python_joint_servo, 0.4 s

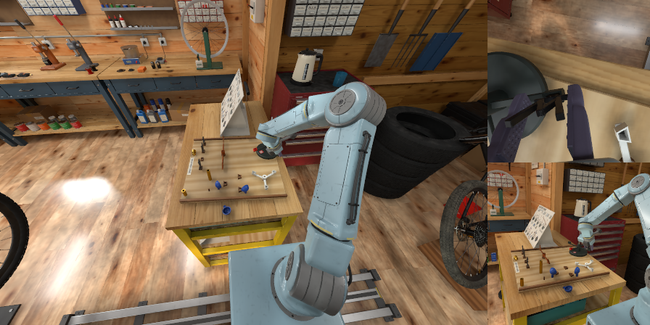R joints 29 44 44 110 -96 69 -70, 579 -72 82, 19 -46 -87, -92 -39 0, 39. Torso joints 535. Base. Camera 19 176 661, 67 -8 -74, -11 -99 0
arm.servo_j([0.500, 0.761, 0.761, 1.920, -1.675, 1.201, -1.228])
arm.gripper.move(0.039)
torso.move(0.535)
base.move(0.000, 0.000, 0.000)

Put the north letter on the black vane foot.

arm.servo_j([0.487, 0.705, 0.786, 1.928, -1.617, 1.229, -1.261])
